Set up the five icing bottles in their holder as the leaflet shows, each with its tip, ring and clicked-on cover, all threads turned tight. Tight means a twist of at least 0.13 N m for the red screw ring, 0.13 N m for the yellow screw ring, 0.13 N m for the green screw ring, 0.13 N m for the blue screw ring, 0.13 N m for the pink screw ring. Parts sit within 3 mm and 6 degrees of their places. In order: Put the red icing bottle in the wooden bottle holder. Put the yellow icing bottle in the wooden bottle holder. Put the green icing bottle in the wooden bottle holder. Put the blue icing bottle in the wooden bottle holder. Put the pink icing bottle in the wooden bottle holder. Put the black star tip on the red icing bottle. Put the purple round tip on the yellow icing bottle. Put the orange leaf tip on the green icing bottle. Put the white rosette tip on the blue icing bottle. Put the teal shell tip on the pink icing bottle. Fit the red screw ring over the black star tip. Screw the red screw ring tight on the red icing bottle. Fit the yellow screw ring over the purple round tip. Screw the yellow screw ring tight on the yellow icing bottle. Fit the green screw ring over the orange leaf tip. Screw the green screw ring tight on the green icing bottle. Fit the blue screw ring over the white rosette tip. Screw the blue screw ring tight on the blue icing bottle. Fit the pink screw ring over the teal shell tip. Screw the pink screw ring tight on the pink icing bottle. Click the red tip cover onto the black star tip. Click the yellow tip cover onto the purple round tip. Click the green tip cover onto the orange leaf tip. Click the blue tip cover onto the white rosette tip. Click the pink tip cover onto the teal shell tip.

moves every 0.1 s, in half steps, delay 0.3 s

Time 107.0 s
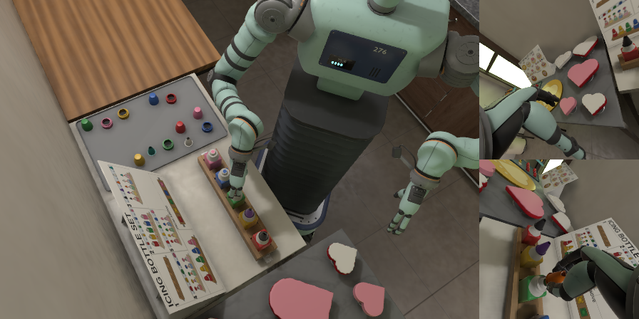C564 R515750350500600501477501403016t513526603i518554605m503555605e501736438 L615723327500600500530500595081t513510603i518411604m503410605e694660346

R500498502m501498500
hold
hold
R498498504
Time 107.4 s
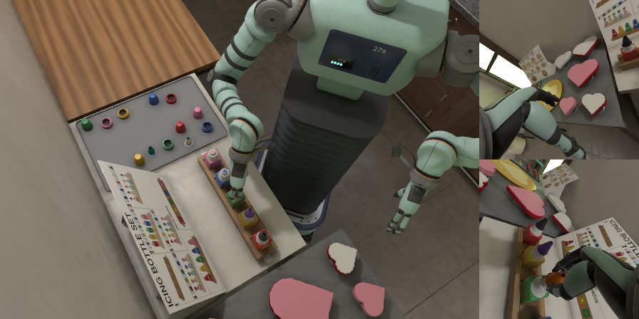C564 R515750350500600501477501403017t512525604i518554605m503555604e501736438 L614723327500600500530500595081t513510603i518411604m503410605e694660346

hold
hold
hold
hold
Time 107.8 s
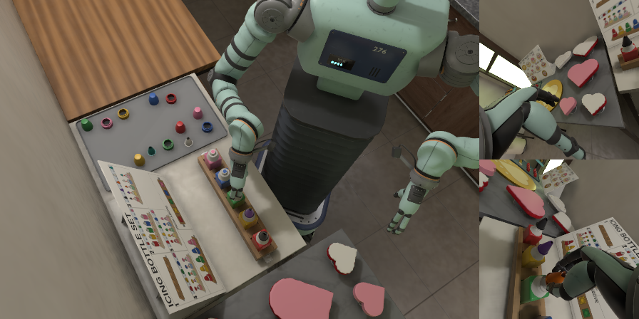C564 R515751351500600501477501403017t512525604i518554605m504555605e501736438 L614723327500600500530500595081t513510603i518411604m503410605e694660346

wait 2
R502500504
R502504504
R502510504
R500514502
R500512502
R500508502
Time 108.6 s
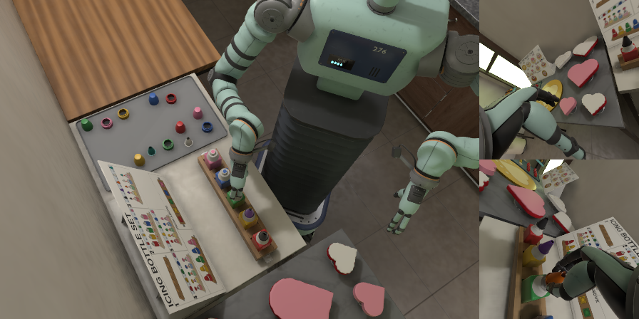C564 R515751351500600501477501403017t512525604i518554605m504555605e501736439 L614723327500600500530500595081t513510603i518411604m503410605e694660346

R500504502
Rt502506499
hold
hold
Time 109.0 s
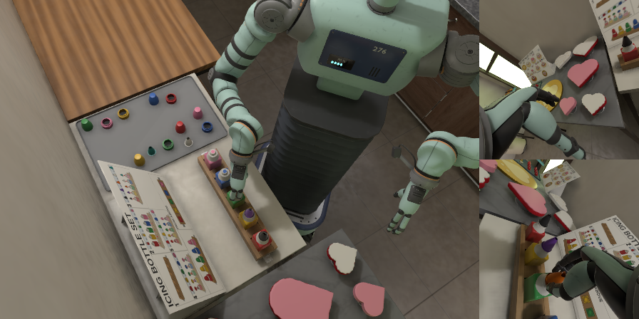C564 R515754351500600501477501403017t512525604i518554605m504555605e501737440 L614723327500600500530500595081t513510603i518411604m503410605e694660346

Rt500503499i500498499m500499499
Rt499500500i500499500m500501500
Rt499499500i500501500
Rt500498500i500502500m500502500
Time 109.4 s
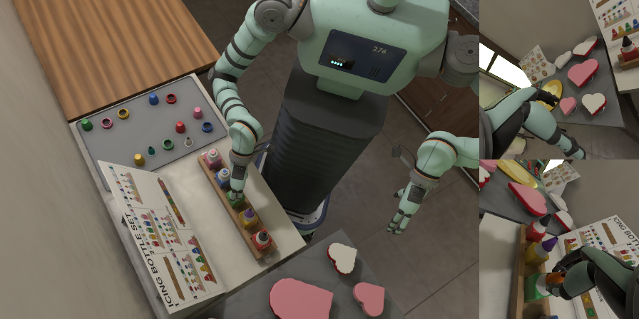C564 R515755351500600500477501403017t513525604i518554605m504555605e501737440 L614723327500600500530500595081t513510603i518411604m503410605e694660346

Rt500498500i500503500m500503500
Rt500497500i500503500m500503500
Rt500492500i500508500m500508500
Rm500506500
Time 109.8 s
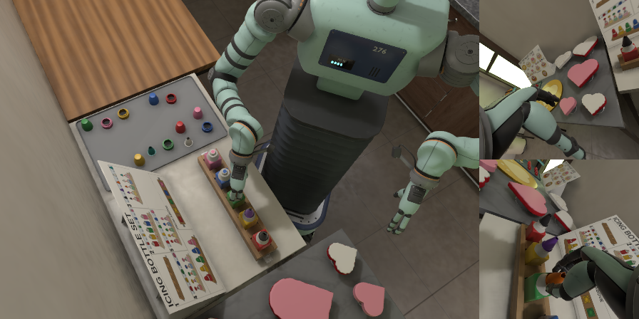C564 R515755351500600501477501403020t512523604i518555605m504556605e501737440 L614723327500600500530500595081t513510603i518411604m503410605e694660346

hold
hold
Ri499501500
Rt501499500
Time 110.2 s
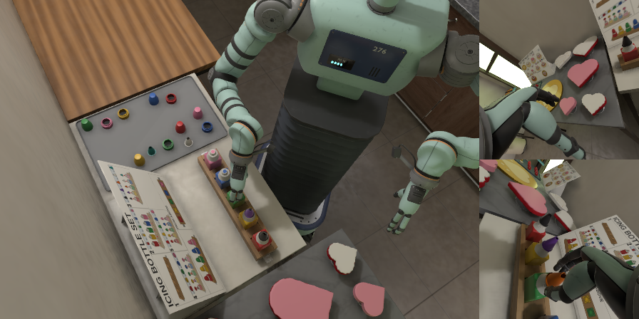C564 R515755351500600501477501403033t512517604i518562605m504563605e501737440 L614723327500600500530500595081t513510603i518411604m503410605e694660346

R500482502
R500456502
R490446507
R477452513
R457472525
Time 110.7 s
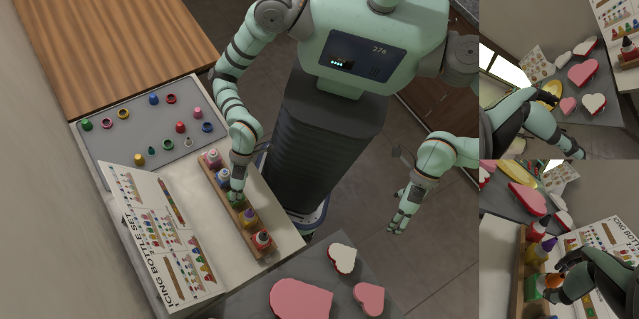C564 R515753351500600500477501403037t513515604i517564605m504564605e501737440 L614723327500600500530500595081t513510603i518411604m503410605e694660346

R436494540
R423508553498502500500
R422514565
R428516572
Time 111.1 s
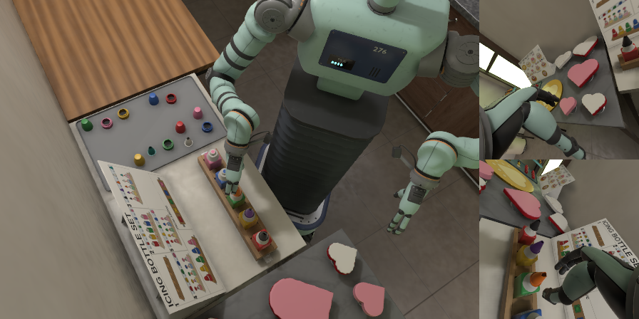C564 R510744354500600500477500403037t513514604i517564605m504564605e498735439 L615723327500600500530500595081t513510603i518411604m503410605e694660346

R434518576
R441524580
R449534581e520476591
R455542583e533480586
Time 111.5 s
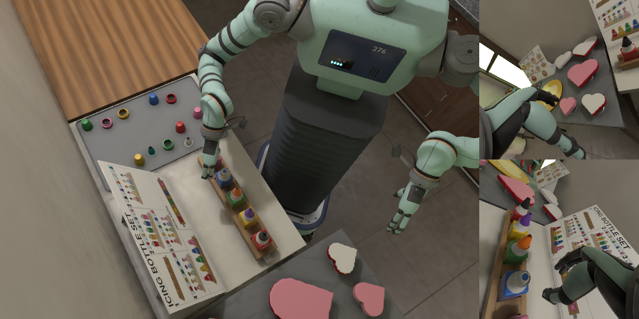C564 R493747367501600499477499403037t513514604i517564605m504564605e492730458 L614723327500600500530500595081t513510603i518411604m503410605e694660346

R463548584
R467548584
R471546580
R478544565
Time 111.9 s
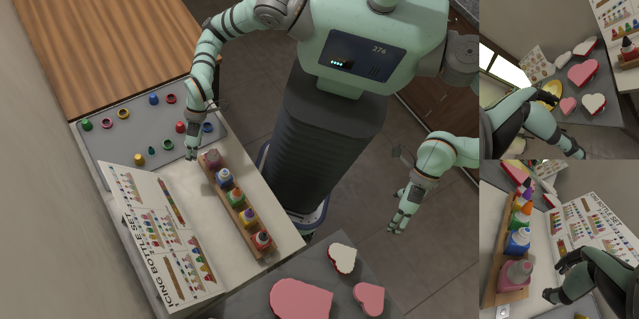C564 R481755385501600499477499403037t513514604i517564605m504564605e496724479 L614723327500600500530500595081t513510603i518411604m503410605e694660346

R487538545
R493526524
R498510508
hold
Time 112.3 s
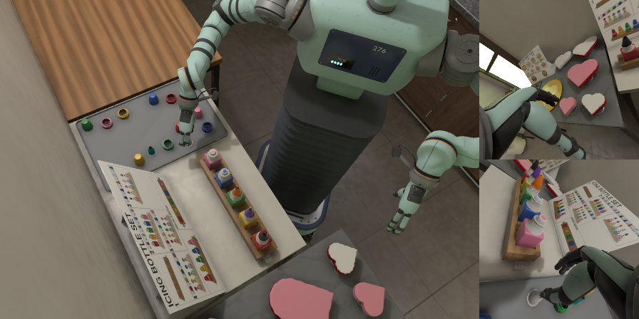C564 R475766402501600499477499403037t513514604i517564605m504564605e503718493 L614723327500600500530500595081t513510603i518411604m503410605e694660346

hold
hold
hold
hold
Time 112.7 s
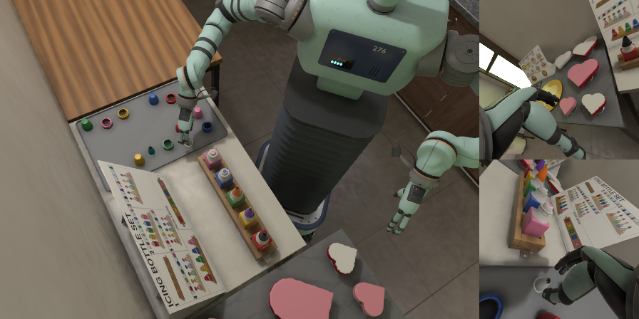C564 R474770405500600499477500403037t513514604i517564605m504564605e505718495 L614723327500600500530500595081t513510603i518411604m503410605e694660346

R502496500
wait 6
R500514500
R502532500e513518489
R502536500e517520489
R500534500502500502500
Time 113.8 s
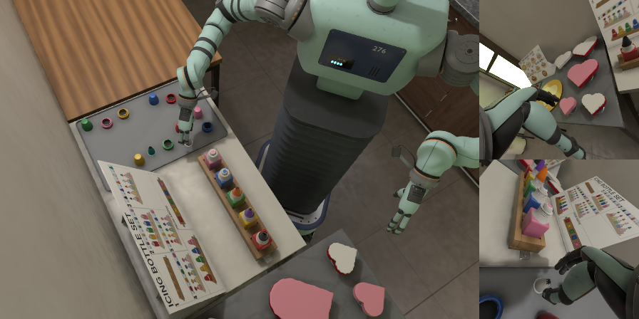C564 R474770405500600500477500403037t513514604i517564605m504564605e505718495 L614723327500600500530500595081t513510603i518411604m503410605e694660346

R500524500
R500512502
R500504502
hold
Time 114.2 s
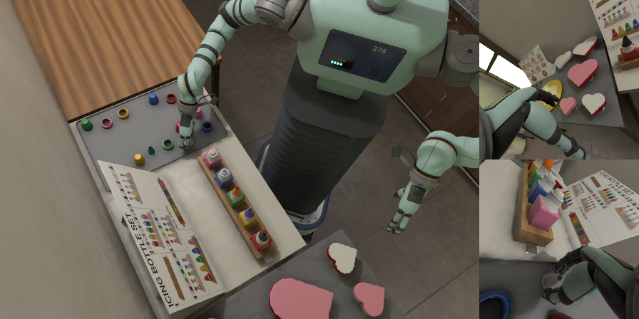C564 R474778404500600500477500403037t513514604i517564605m504564605e507722493 L614723327500600500530500595081t513510603i518411604m503410605e694660346

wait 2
Rt500506500i500495500m500495500
Rt500511500i500489500m500489500
Rt500512500i500488500m500488500
Rt500503500i500499500m500499500
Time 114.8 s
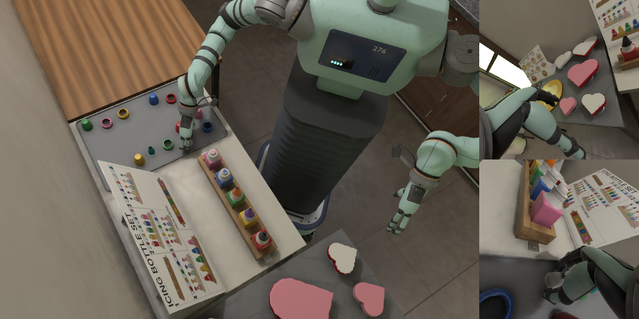C564 R474780404500600501477500403037t513515604i517564605m504564605e508722492 L614723327500600500530500595081t513510603i518411604m503410605e694660346

Rt500506498i500497499m500499499
Rt501510497i500494498m500498499
R502484498
R502460496t500505499i500496499m500498500
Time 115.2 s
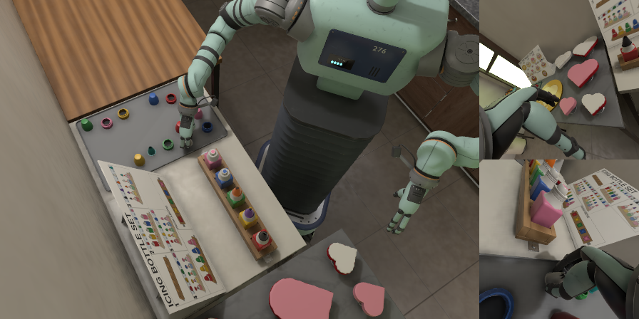C564 R474780404500600501477500403020t513523605i517556605m504556605e508722492 L614723327500600500530500595081t513510603i518411604m503410605e694660346

R503442484
R510438461
R516438441t500506499i500495499m500498499
R520440431
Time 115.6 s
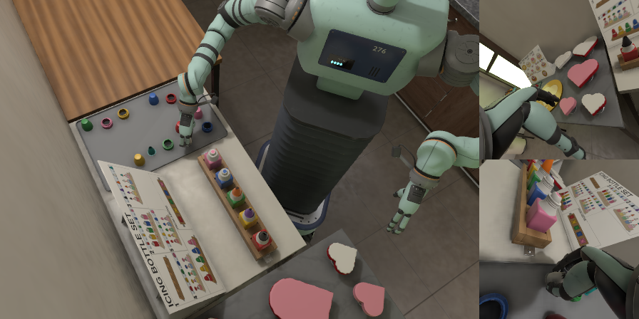C564 R474774403500600501477500403017t513525604i518555605m504555605e507721493 L614723327500600500530500595081t513510603i518411604m503410605e694660346

R528442428t501508498m500497499e468520440
R534442430t501509497i499494498e470522434
R542444433498498500500t501510497m500497499e472520432
R550448439i499493498m500496499e478518429
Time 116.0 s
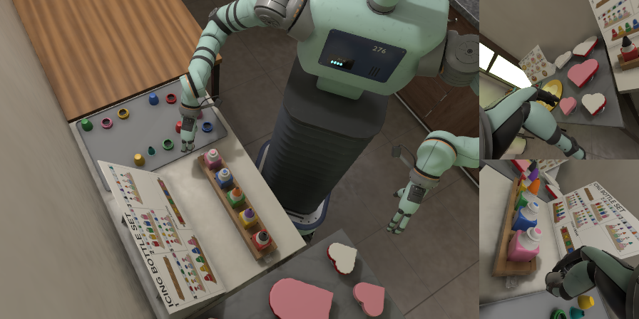C564 R478761390500600501477501403017t513525604i518554605m504555605e500723485 L614723327500600500530500595081t513510603i518411604m503410605e694660346

R561456444e488520429
R571468450e502524430
R572480462e512524439
R565490474e519522455
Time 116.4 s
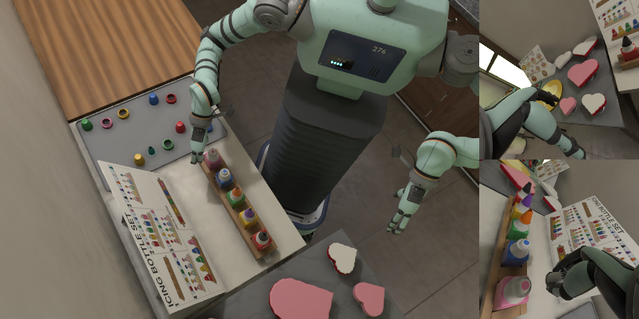C564 R488750375499600500477500403016t513526604i517554605m503554605e494727470 L614723327500600500530500595081t513510603i518411604m503410605e694660346

R549504485e521518475
R530518494e520510495
R512520499e512506505
R502510502
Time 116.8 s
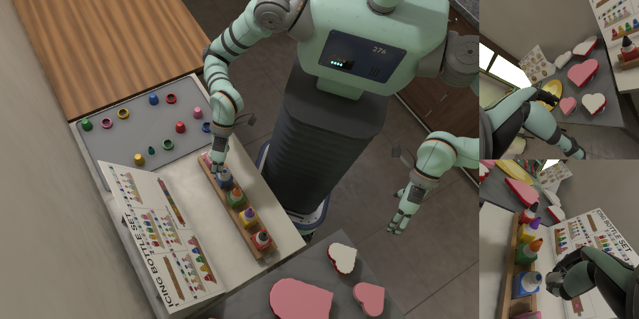C564 R502747367499600500477500403016t513526604i517554605m503554605e496733457 L614723327500600500530500595081t513510603i518411604m503410605e694660346

hold
R500498502
hold
hold
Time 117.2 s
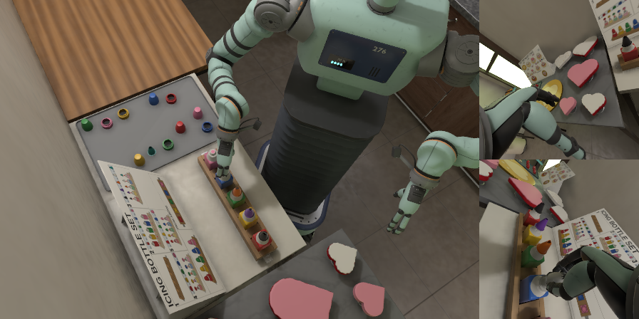C564 R505751367499600500477500403016t513526604i517554605m503554605e498734457 L614723327500600500530500595081t513510603i518411604m503410605e694660346

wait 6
R500498504
hold
hold
hold
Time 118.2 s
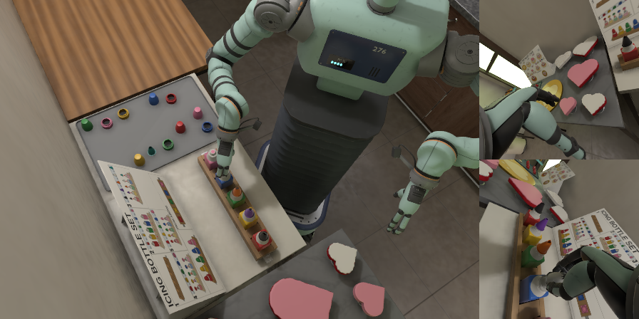C564 R505751367500600500477500403016t513526604i517554605m503554605e499734457 L614723327500600500530500595081t513510603i518411604m503410605e694660346

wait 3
R502500502504500500500
R502502502506500500500
R502508502
R502514502
R500514502
